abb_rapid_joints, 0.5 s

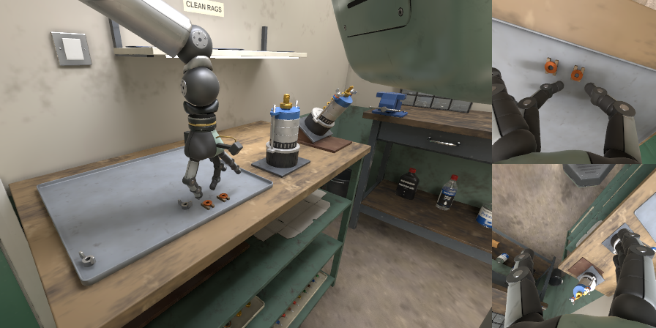R joints 141 36 -124 120 -69 34 79, 449 -183 362, 0 0 -100, 0 100 0, 126, tips 0 -75 145, 23 74 147, 0 74 147, -23 74 147. L joints 92 61 -124 124 -62 -17 115, 367 302 51, -1 0 -100, -83 55 0, 32, tips 0 26 144, 23 -103 129, 0 -24 147, -23 -100 132. Torso joints 833. Base. Camera -153 219 343, 92 -2 -40, -2 -100 2
T_ROB_R: MoveAbsJ [140.7,35.7,-123.6,120.4,-69.1,33.6,78.9], vmax, fine, tool0;
T_ROB_R: g_MoveTo 126.1;
T_ROB_R: Set_thumb [0.0,-75.3,145.1];
T_ROB_R: Set_index [23.0,73.6,146.7];
T_ROB_R: Set_middle [0.0,73.6,146.7];
T_ROB_R: Set_ring [-23.0,73.6,146.7];
T_ROB_L: MoveAbsJ [91.9,61.3,-124.3,124.0,-61.7,-16.6,114.6], vmax, fine, tool0;
T_ROB_L: g_MoveTo 32.3;
T_ROB_L: Set_thumb [0.0,26.3,144.5];
T_ROB_L: Set_index [23.0,-103.0,128.7];
T_ROB_L: Set_middle [0.0,-23.8,146.6];
T_ROB_L: Set_ring [-23.0,-99.9,131.6];
Set_torso [833.1];
Set_base [0.0,0.0,0.0];

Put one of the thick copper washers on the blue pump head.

T_ROB_R: MoveAbsJ [140.6,35.7,-123.6,120.5,-69.0,33.5,79.0], vmax, fine, tool0;
T_ROB_L: MoveAbsJ [85.1,60.4,-122.0,121.2,-59.1,-19.9,112.4], vmax, fine, tool0;
T_ROB_L: g_MoveTo 31.8;
T_ROB_L: Set_thumb [0.0,26.8,144.6];
T_ROB_L: Set_index [23.0,-102.5,128.3];
T_ROB_L: Set_middle [0.0,-23.9,146.5];
T_ROB_L: Set_ring [-23.0,-103.0,128.6];
Set_torso [834.0];
